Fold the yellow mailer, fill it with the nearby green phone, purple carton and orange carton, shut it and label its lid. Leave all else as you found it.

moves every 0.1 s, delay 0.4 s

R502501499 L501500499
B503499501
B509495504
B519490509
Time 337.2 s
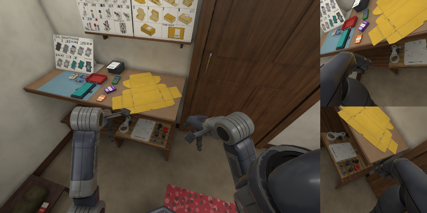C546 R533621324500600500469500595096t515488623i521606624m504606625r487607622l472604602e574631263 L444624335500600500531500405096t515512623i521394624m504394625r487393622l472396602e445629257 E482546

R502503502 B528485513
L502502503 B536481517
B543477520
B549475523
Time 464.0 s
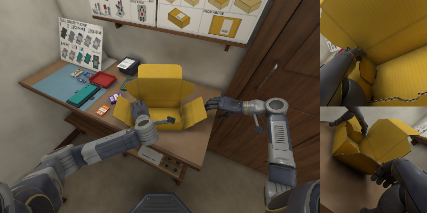C550 R563630347463588528416455530056t515511624i521582625m504583625r487583622l473585609e592621258 L479637345491595529528531409096t515535608i521372609m503371610r487371606l470377586e418614284 E500550

R495499500501500502500
R484496501503499506500
R477493501504498508500 Lt500499501
R475492501504498509500 Lm500517507
R475492502504498509500
R474493501504498509500
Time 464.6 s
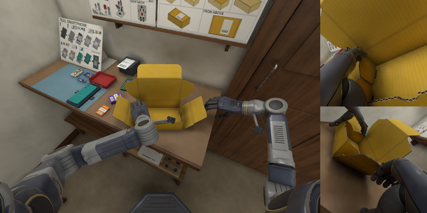C550 R561630348460587529417453529056t515511624i521582625m504583625r487583622l473585609e590622258 L479637345491595529529531409096t515535608i521372609m503371610r487371606l470377586e418614284 E500550

R472495501504498510500
R469498501504499510500 Lt500499500
R468501500503499507500e488505498 Lm500518507
R470504499e492503499
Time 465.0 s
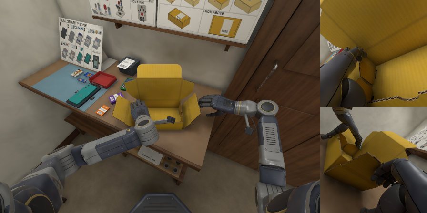C550 R549626349448579533423440523056t515511624i521582625m504582625r487583622l473585609e585625258 L479637345491595529529531409096t515534608i521372609m503371610r487371606l470377586e419614284 E500550

R473507499499500497500 Lm501518507
R475510499497501493500
R479512499496502490500i501504501
R484513499496502489500
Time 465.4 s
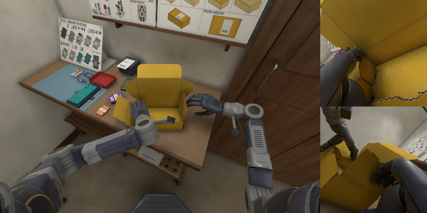C550 R535625349439571535430431518055t515511624i520580625m504582625r487583622l473585609e579628256 L479637345491595529529531409096t515534608i521372609m503371610r487371606l470377586e419614284 E500550

R489512499495501488500
R493510499494502486500
R496507499494503485500t500505500i500501500r500495500l500494500
R497505499494502485500
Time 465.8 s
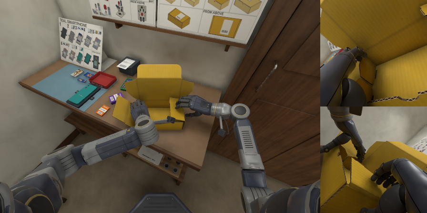C550 R525629349448579533424440523057t515511624i521584626m504583625r487583622l473585609e578628257 L479637345491595529529531409096t515534608i521372609m504371610r487371606l470377586e419614284 E500550

R498504500494502486500t500505500r500495500l500494500
R497504500494502486500t501506500i500497500m500498500r500499500l500501500e512487522
R497504499494502486500r500499500e512485524 Lm500519507
R497505499493502485500t501506499i500496499m500498500l500501500
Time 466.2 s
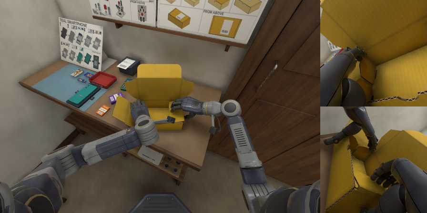C550 R523633348467590527414459530056t515513624i521584626m504583625r487580622l473581609e582626262 L479637345491595529529531409096t515534608i521372609m504371610r487371606l470377586e419614284 E500550

R498506501494500487500t501507499i500496499m500497500l500498500
R501506503496496491500m500497500l500497500
R503506504497493494500t501508499i500497500m500497500
R503507506497492496500t501509499i500497500m500496500l500498500 Lt501500500
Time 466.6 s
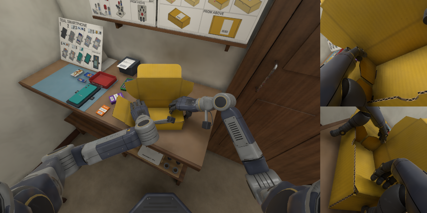C550 R522634348488597519408482535050t514517625i521582626m504582625r487580622l473581609e586620271 L479637345491595529529531409096t515534608i521372609m504371610r487371606l470377586e419614284 E500550

R504507506497492496500t500509499i500496500m500496500r500498500l500498500
R504506506498493496500t500509499i500496500m500495500r500497500l500497500
R504504504498493498500t500509499i500495500m500494499r500498500l500497500 Lt500500501
R504503502499493501500t500509498i500495499m500494499r500498500l500497500
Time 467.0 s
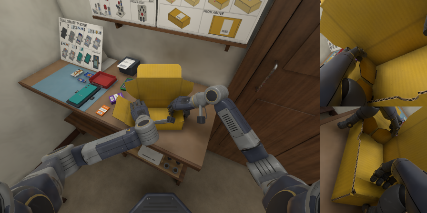C550 R523637349501599513404497529042t515521624i521578625m504579625r487579622l473578609e587615279 L479637345491595529529531409096t515534608i521372609m504371610r487371606l470377586e419614284 E500550

R504502500500494503500t500510498i500494499m500493499r500498500l500497500 Lm500519508
R505501500500494504500t499510498i500493499m500493499l500497500
R505501500499494504500t499510497i500493499m500492498r500498500
R505501500499493504500t499511497i500491499m500491498r500498500l500498500
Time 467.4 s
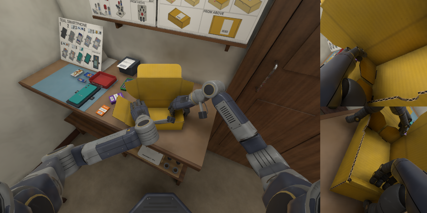C550 R524639351504599509402502518031t516528623i521573625m504575625r487576622l473574609e588612283 L479637345491595529529531409096t515535608i521372609m504371610r487371606l470377586e419614284 E500550

R506502500499493504500t499511497i500490498m500491498r500497500l500498500
R506501500499494504500t499511497i500489498m500491498l500498500
R505502499500495502500t498511497i500487497m501490497r500497499l500498500 Lt500499499
R503504499500498499500t498511497i499486497m501489497r500497499l500498500
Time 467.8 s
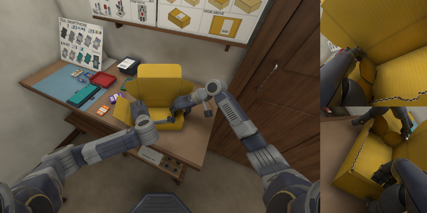C550 R525639351497600509400496508025t516532623i521572625m504573625r487574622l472571609e588611283 L479637345491595529529531409096t515535609i521372609m504371610r487371606l470377586e419614284 E500550

R503505499499500497500t498511496i499485496m501489496
R502507499499500496500t498513496i500485496m500489496l500498500
R502508499500500495500t498513495i500485496r500498500
R501508499500500495500t499514495
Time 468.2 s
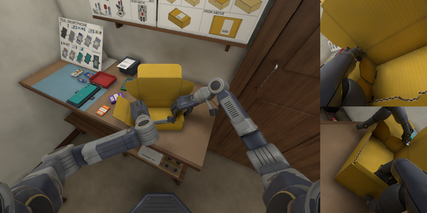C550 R526639351492599508400492500020t517536622i521571625m504571625r487571621l472569609e588611284 L479637345491595530529531410096t515535608i521372609m504371610r487371606l470377586e419614284 E500550

R501508499t500515495i500487497m501492498r500498500
Lm500520507
Rt500517494i500487496m500492498r500498500l500499500 Lt500500501
R501507499499500499500t500518493i499486496m500491498r500498500l500498500
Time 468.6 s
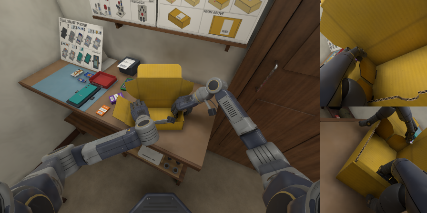C550 R527641352498600508400498500013t515538621i521566624m504566624r487569621l472567609e588610285 L479637345491595529529531409096t515535607i521372609m504371610r487371606l470377586e419614284 E500550

Rt500519492i499485495m500491497r500498500 Lt500501500
hold
Rt501521491i500485495m501491497r500498500l500499500 Lm500520507
R500506499
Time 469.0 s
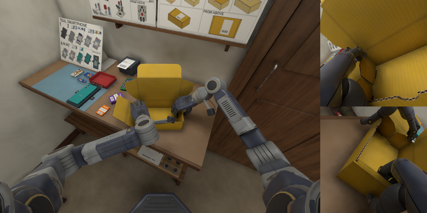C550 R527641352499600508400499500010t515539621i521564624m504565624r487566621l472566609e587610285 L479637345491595529529531409096t515535608i521372609m504371610r487371606l470377586e419614284 E500550

R499506499t501523490i499483494m500490496r500497500l500499500 Lt500499500
R498506499t501525489i499483494m500489496r500497499l500499500
R497506499
R497506500t502527487i499483493r501497499
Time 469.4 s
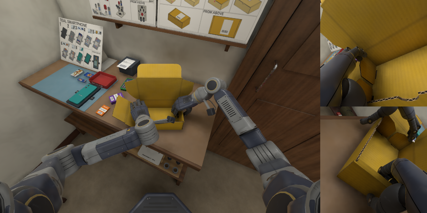C550 R527641352499600508400499500009t515540621i521563624m504563624r487565621l472564609e587610286 L479637345491595529529531409096t515536607i521372609m504371610r487371606l470377586e419614284 E500550

Rt502529486i499483493
hold
hold
L497505495495505499500e488497495
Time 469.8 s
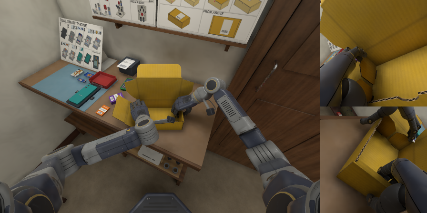C550 R526641352500600508400500500008t515538622i521562624m504562624r487563620l472563609e587610286 L479637346491595529529531409096t515535607i521372609m504371610r487371606l470377586e419614284 E500550

L495499491495510499500
L504486484493510498500m499519507
L516475479492507498500m499514505
L526474480495507499500m500496499
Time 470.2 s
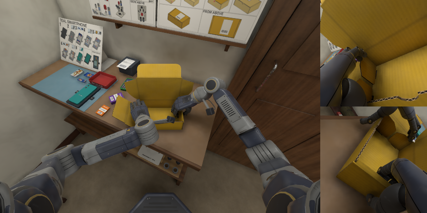C550 R526641352500600507400500500008t515539622i521561624m504562624r488562620l472563609e587610286 L478637345491595529526530408096t515535607i521372609m504373610r487371606l470377586e416614283 E500550

Rt501526487i499483493m500490496r500497499 L534482481497510500500t500500501m500484495e518493520
L538489482499511500500m501484494e519493518
L540492484500512500500m500489495e520495515
L540494485501512500500e521495513
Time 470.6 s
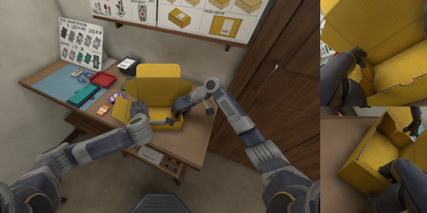C550 R526641352500600507400500500005t515541621i521561624m504562624r488562620l472563609e587610286 L485628337497597523514523404096t515534607i521372609m503389616r487371606l470377586e418612286 E500550

L540494485501512500500m500498499e521495513
L541494485501512499500e522495512
L541496486501512499500e522495510
L538503488501510500500e520497506
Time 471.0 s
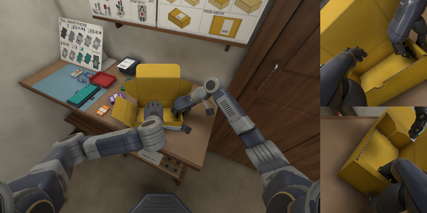C550 R526641352499600508400499500005t515541621i522561624m504562624r488562620l472563609e587610285 L502624329500597523497523403096t515534608i521372609m504372610r487371606l470377586e429609294 E500550

Rt501524488r500496499 L533510492501508500500e516499503
L520509495
L507503498
hold
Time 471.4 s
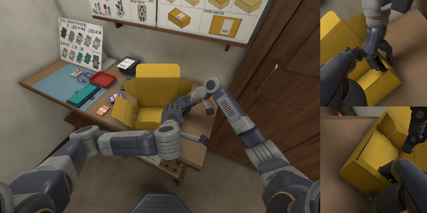C550 R526641352499600508400499500005t515541621i522561624m504562624r488562620l472563609e587610285 L519623323504597524480524405096t515534608i521372609m504372610r487371606l470377586e440607299 E500550

hold
hold
hold
hold
hold
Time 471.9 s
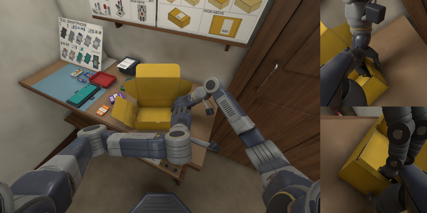C550 R526641352499600508400499500005t515541621i522561624m504562624r488562620l472563609e587610285 L524624322506597524477525406096t515534608i521372609m504372610r487371606l470377586e443607299 E500550

hold
hold
hold
hold
Rt501523489i498482493r500495498
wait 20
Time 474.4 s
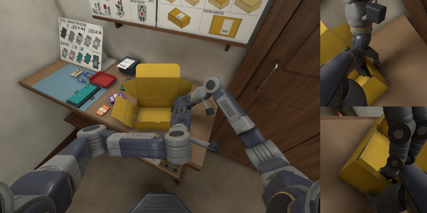C550 R526641352499600507400499500005t514541621i520561624m504561624r487561620l472563609e587610286 L524625323506597524477525406096t515534608i521372609m504372610r487371606l470377586e443607299 E500550

hold
L501501500
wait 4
Rr501495498
hold
Li500501501
Lt500496504i500505506m500503503r500501501
Lt502489509i500513511m500510508r500507506l500503503
L501500500t501482512i500519513m500513511r500509508l500506507
Lt501482510i500514508m500514510r500519513l501514513
Lt501488506i500510505m500512507r500514509l502516513
Lm500509504r500512506
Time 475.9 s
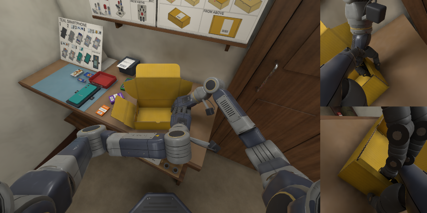C550 R526641352499600507400499500004t514541621i520560624m504561624r488561620l472563609e587610286 L524625323506597524477525406096t515532611i521375612m504373612r487372607l470377586e443607299 E500550

Lr500505502l501504503
Lt498500500l500501501
Lt498500500m500501501l500501501
hold
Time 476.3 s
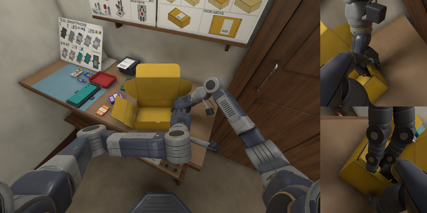C550 R526641352499600507400499500004t514541621i520560624m504561624r488561620l472563609e587610286 L524625323506597524477525406096t517513622i521392623m504390624r487390620l471393600e443607299 E500550

hold
hold
hold
hold
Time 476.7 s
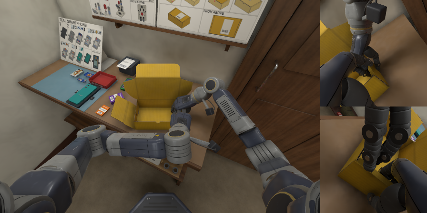C550 R526641352499600507400500500004t514541621i520560624m504561624r488561620l472563609e587610286 L524625323506597524477525406096t515512623i521394624m504394625r488393621l472396602e443607299 E500550

hold
hold
Ri500483492m501490495r500494497
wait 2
L499507498
L497514498
L496518498
L496519499
L496524500498500501500
L496528502m498505502
